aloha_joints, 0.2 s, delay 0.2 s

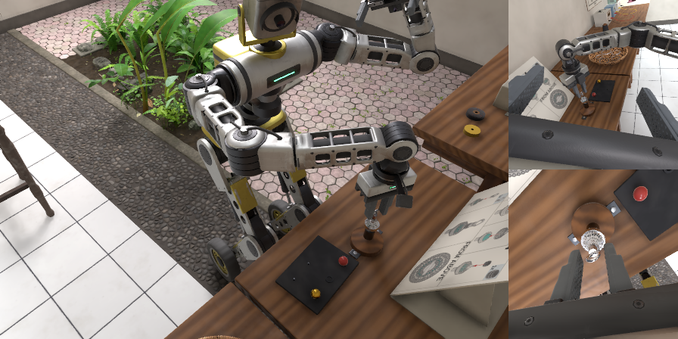R joints 100 16 -89 67 -83 98 70, 529 -77 129, 0 0 -100, -32 -95 0, 26. L joints 74 46 8 131 -72 89 3, 278 158 428, 48 -85 -19, -83 -38 -41, 110. Torso joints 314. Base. Camera 815 -620 835, -57 41 -71, 61 80 -2
[1.290, 0.797, 0.141, 2.287, -1.255, 1.550, 0.045, 1.00, 1.742, 0.287, -1.546, 1.176, -1.445, 1.705, 1.224, 0.24, 0.314, 0.000, 0.000, 0.000]

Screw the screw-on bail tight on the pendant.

[1.289, 0.797, 0.142, 2.287, -1.255, 1.550, 0.045, 1.00, 1.728, 0.286, -1.518, 1.178, -1.470, 1.723, 0.371, 0.24, 0.314, 0.000, 0.000, 0.000]
